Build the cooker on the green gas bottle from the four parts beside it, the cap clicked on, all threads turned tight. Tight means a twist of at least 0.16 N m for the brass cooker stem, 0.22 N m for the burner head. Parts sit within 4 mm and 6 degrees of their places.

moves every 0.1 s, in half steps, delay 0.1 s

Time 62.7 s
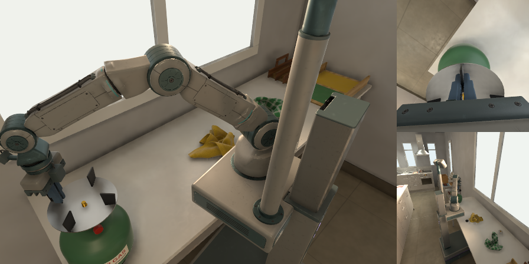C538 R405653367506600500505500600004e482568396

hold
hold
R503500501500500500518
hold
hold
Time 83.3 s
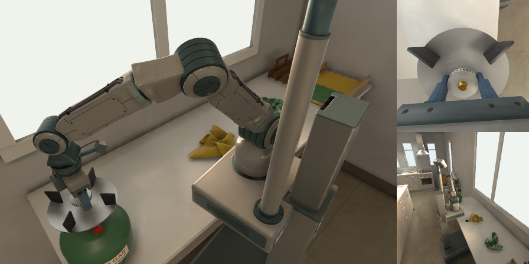C538 R421654366500600500569500427053e501560379

R499498498501450502500
R500498500501424502500
R501500502502404499500
R499500503502394499500
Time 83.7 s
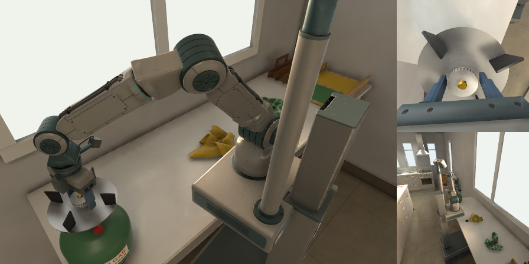C538 R421653366500600500592500460064e501559381

R498498501500390500500
R500498500500390500500
R501500502500390500500
R500500500500392500500
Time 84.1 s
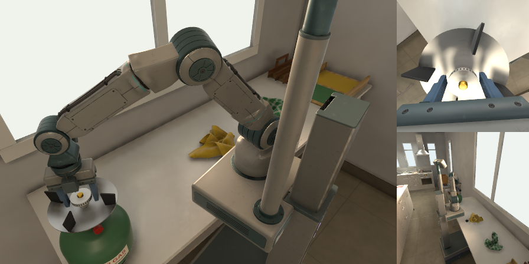C538 R421653366500600500593500537064e498557388

R500500500500392500500
R500498500501390502500
R500500500503390501500
R500500500502392499500e492500518
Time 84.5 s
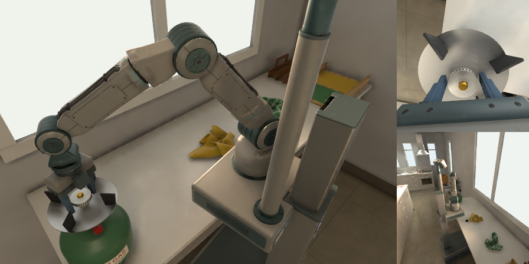C538 R421653366500600500539500592064e496556394

R500500500502392499500
R501500502500390500500
R501500502500390500500
R501500502500390500500
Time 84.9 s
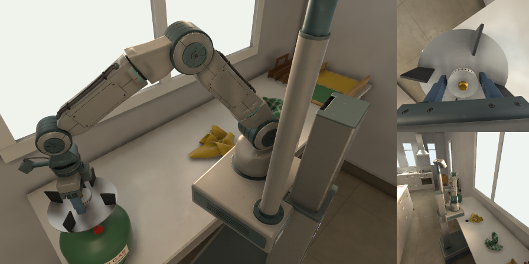C538 R421653366500600500462500593064e494556398

R500500500500392500500
R500500500503392501500
R500500500503390501500
R500500500500390500500
